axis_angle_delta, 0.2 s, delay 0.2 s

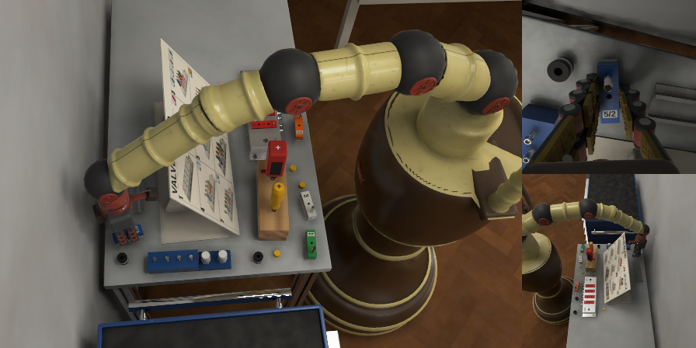R 802 117 34, 0 0 -100, 27 -96 0, 22. Base. Camera 616 617 1280, -11 -45 -89, -99 10 7

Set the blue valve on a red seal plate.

position: -0.1 -0.2 0.0; gripper: 1.8
